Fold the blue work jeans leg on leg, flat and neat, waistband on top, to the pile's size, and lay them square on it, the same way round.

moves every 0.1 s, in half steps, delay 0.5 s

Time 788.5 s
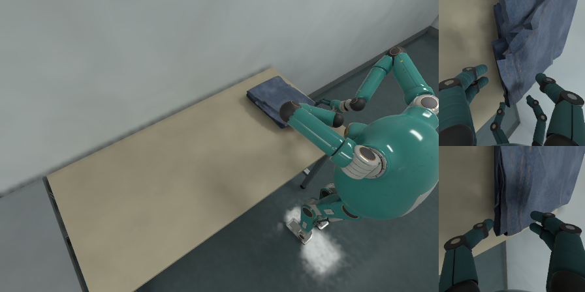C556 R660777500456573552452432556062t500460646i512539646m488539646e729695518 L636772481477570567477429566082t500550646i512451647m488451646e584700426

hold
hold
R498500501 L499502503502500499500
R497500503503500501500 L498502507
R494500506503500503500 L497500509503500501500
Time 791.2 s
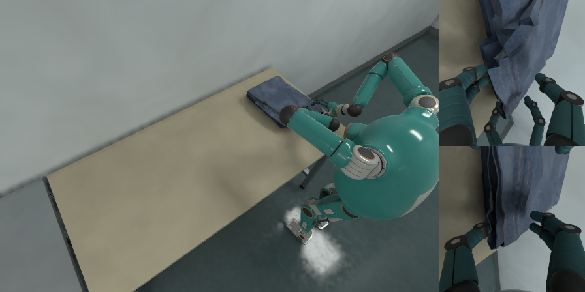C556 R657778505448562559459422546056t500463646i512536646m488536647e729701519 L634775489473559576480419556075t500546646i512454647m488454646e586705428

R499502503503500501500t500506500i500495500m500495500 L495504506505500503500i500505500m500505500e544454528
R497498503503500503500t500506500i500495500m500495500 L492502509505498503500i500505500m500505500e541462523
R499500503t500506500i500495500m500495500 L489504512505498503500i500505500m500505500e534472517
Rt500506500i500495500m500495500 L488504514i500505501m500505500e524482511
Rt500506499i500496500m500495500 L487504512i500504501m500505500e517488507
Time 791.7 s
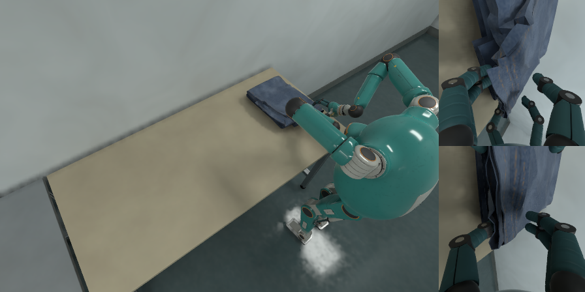C556 R657777505446558561461419543044t500469646i512530646m488529647e729703519 L634774489472552580482415549069t500547646i512461646m488460646e594696434

R500502500502500499500t500506499i500495500m500495500 Li500504501m500505500e508496506
Rt500506500i500496500m500495500 L498500501i500504501m500505500
R501498497i500496500m500495500 L501498497i500504501m500505500
Rt500505500i500496500m500495500 L501496496i500505500m500505500
R502502499t500506500i500496500m500495500 L503496495i500506500m500505500
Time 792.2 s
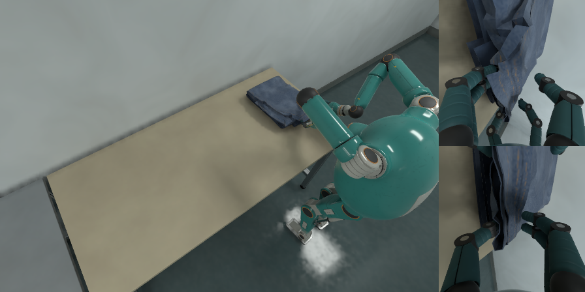C556 R656776506445557562463417542027t500478646i512522646m488522647e729703519 L632774491471549582483413546062t500548646i512470646m488468646e602688438

Rt500506500i500496500m500495500 L505496494i500506500m500505500
R501502497t500505500i500496500m500495500 L506496492i500506500m500505500
R501500497t500506500i500495500m500495500 L506498492i500506500m500505500
Rt500506500m500495500 L504500492i500506500m500505500
R500498500t500506499i500495500m500494499 L503500495i500506500m500505500
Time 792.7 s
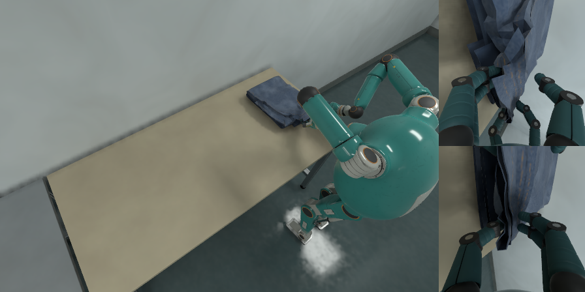C556 R657776505445556562463417541015t500484646i512517646m488515647e728703519 L632774491470549582483413546057t500548646i512475647m488474647e602688439

Rt500507499i500495500m500493499 L503500495i500506500m500505500
R500496500t500503499i500494500m500493499 L503500495i500506499m500505500
Ri500493499m500492499 Li500507499m500505500
R500498500i500492499m500497499 L501500497i500506500m500505500
R500498500i500492499m500498498 Li500505500m500505500
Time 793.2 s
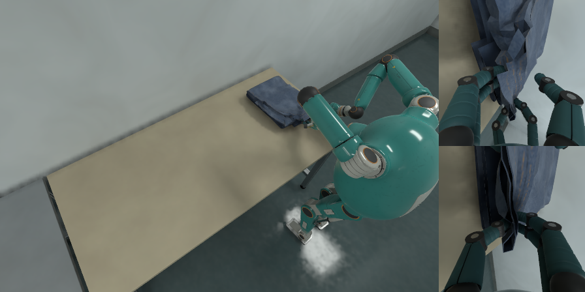C556 R657776505445556562462417541005t500490647i512513647m488511648e728704519 L633773489470549582484413546049t500548646i512482647m488481647e602688439

Ri500492499 L500498500i500505500m500505500
R500498500t500505498i500496498m500495498 Li500506500m500506500
R500498500t500516492i500488494m500486495 L498498501i500506500m500506500
R500498500t500527485i500479489m500478490 Li500506500m500506500
R500498500t500534478i500473484m500473485 L500498500i500506499m500506499
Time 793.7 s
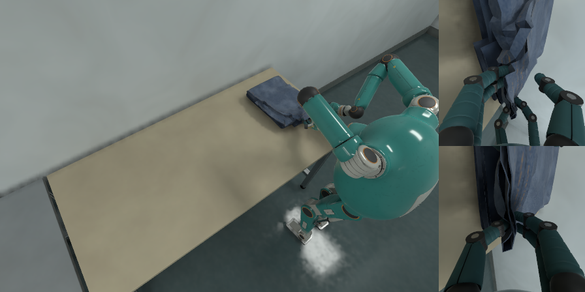C556 R657776505445556562463417542004t500489647i512509648m488510648e729703519 L634773488471549582484413546042t500548646i512490647m488487647e603688439

Li500504499m500507499
Ri500474485 Lt500496500i500503499m500503499
Lt500485499i500510495m500509495
Lt500495500i500501500m500503500
Lt500495500
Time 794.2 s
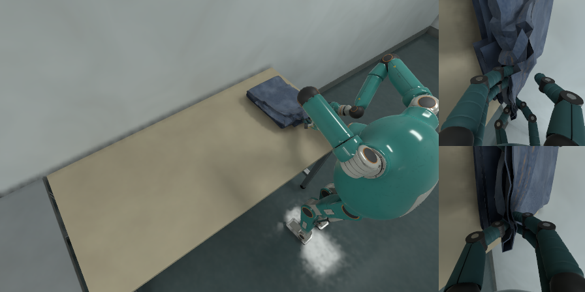C556 R657775505445556562463417542000t500490646i512507647m488507647e729703519 L633773488471549582483413546034t500548646i512498647m488495647e602688439

Lt500495500
Lt500495500
Lt500495500
Lt500495500
Lt500495500
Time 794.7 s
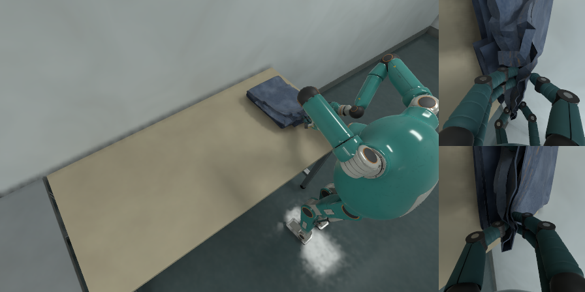C556 R657775505445556562463417541000t500490646i512507647m488507647e729703519 L633773488470549582484413546022t500540646i512502646m488500646e602688439

Lt500495500
Lt500484501
Lt500484501
Lt500483500
Lt500487499
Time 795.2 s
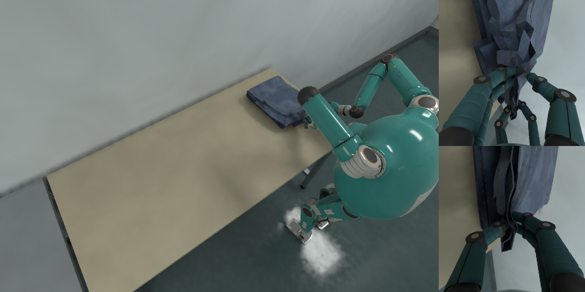C556 R657775505445556562463417541000t500490646i512507647m488507647e729703519 L633773488470549582484413546015t500532646i512501646m488499647e602688439

hold
hold
hold
hold
hold
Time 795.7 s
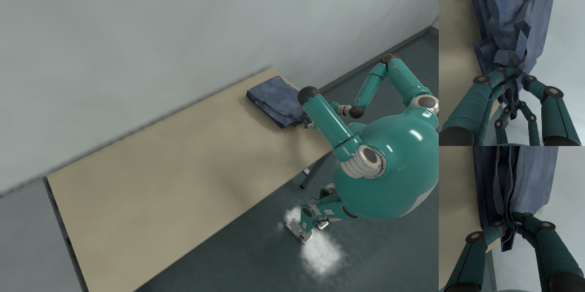C556 R657775505445556562463417541000t500490646i512507647m488507647e729703519 L633773488470549582484413546000t500516647i512499647m488499647e602688439

R501494502 L498496501
R499490503 L498490501e504488499
R499484503e500482500 L499484503e503482497
R499478503e502478499 L499482503e498482494
R497474503e506478498 L497476503e496478493
R497472503501500502500e506478498 L495472504e497474490
R497470503 L495472504e497474490
R497470503 L497472505e497476490
